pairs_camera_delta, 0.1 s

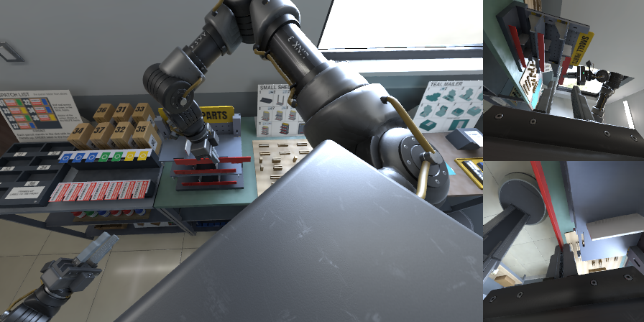R -91 -7 594, 28 57 77, -3 -80 60, 3. L -377 222 477, 54 -70 48, 0 -56 -83, 30. Base. Head -41 56. Camera 795, 0 -56 -83

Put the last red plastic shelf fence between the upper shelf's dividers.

R: position x=-43 y=-26 z=+4 rotation rx=+2.5 ry=-1.1 rz=+0.1 grip=-3 | L: position x=+0 y=+0 z=+0
